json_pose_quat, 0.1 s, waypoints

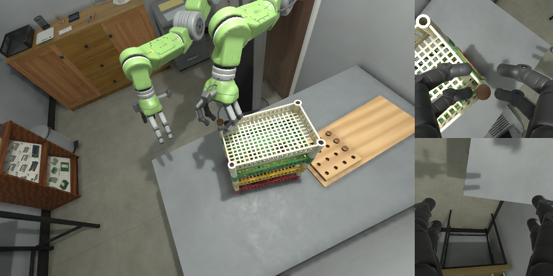R 469 -455 232, 25 -16 -96, 85 51 13, 126, tips 18 -74 147, 18 74 147, -18 74 147, -18 -74 147. L 584 -223 328, 36 -30 -88, -63 -78 1, 29, tips 18 23 131, 18 -22 130, -18 -23 130, -18 23 130. Base. Camera 903 -206 807, -51 -9 -86, 13 97 -18
{"right": {"position": [0.469, -0.455, 0.232], "rotation": [0.148, 0.493, 0.857, -0.007], "gripper": 0.126, "thumb": [0.018, -0.074, 0.147], "index": [0.018, 0.074, 0.147], "middle": [-0.018, 0.074, 0.147], "ring": [-0.018, -0.074, 0.147]}, "left": {"position": [0.584, -0.223, 0.328], "rotation": [0.084, 0.914, -0.324, 0.228], "gripper": 0.029, "thumb": [0.018, 0.023, 0.131], "index": [0.018, -0.022, 0.130], "middle": [-0.018, -0.023, 0.130], "ring": [-0.018, 0.023, 0.130]}, "base": [0.000, 0.000, 0.000]}

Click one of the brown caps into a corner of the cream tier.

{"right": {"position": [0.469, -0.454, 0.232], "rotation": [0.149, 0.493, 0.857, -0.008]}, "left": {"position": [0.584, -0.224, 0.337], "rotation": [0.083, 0.914, -0.325, 0.228], "thumb": [0.018, 0.022, 0.131], "middle": [-0.018, -0.023, 0.131]}}
